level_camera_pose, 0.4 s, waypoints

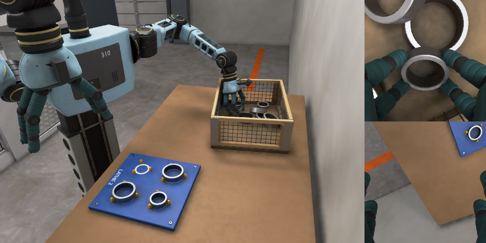R -213 237 401, 0 100 0, 71 0 70, 112, tips 19 -66 131, 19 66 131, -19 66 131, -19 -66 131. L 204 588 1043, 18 94 -28, -57 -14 -81, 33, tips 19 24 130, 19 -25 131, -19 -25 130, -19 25 131. Base. Camera 633, -3 52 85, 100 6 0
R447559350500600500571500570112t500500500i500500500m500500500r500500500 L551647511518594472443486419033t500500500i500500500m500500500r500500500 B500500500

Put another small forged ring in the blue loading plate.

L550642512517594471444485419017t500481493i500532485m500532486r500468485 B499500500
